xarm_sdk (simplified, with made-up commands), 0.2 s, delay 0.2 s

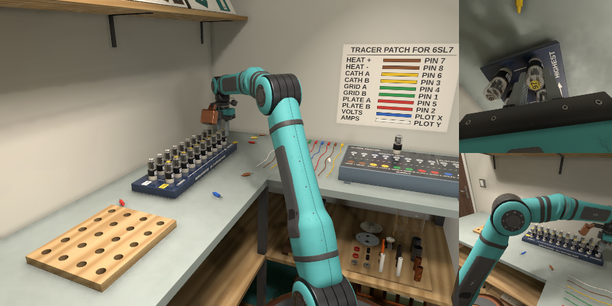R 428 -769 89, 0 -1 -100, -93 37 0, 28. Base. Camera 227 745 514, 11 -94 -33, -99 -11 -2
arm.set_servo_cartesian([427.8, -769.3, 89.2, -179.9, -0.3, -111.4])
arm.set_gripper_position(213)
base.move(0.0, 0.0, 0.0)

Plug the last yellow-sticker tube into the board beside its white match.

arm.set_servo_cartesian([427.6, -768.8, 90.3, -180.1, -0.2, -111.5])
arm.set_gripper_position(290)
base.move(0.0, 0.2, 0.0)
